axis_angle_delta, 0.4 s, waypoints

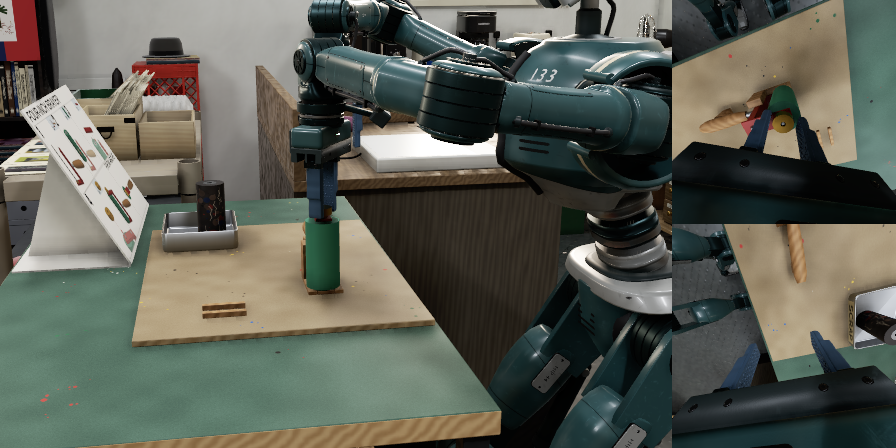R 402 -169 192, 0 0 -100, 100 0 0, 72. L 452 72 137, 0 0 -100, 52 85 1, 36. Base. Camera 606 1238 427, -14 -96 -26, -99 15 -1

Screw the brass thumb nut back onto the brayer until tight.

right position: 0.0 0.0 0.0
left position: 0.0 0.0 -0.1; rotation: 0.00 0.00 1.00 48.9
base: 0.0 0.0 0.0
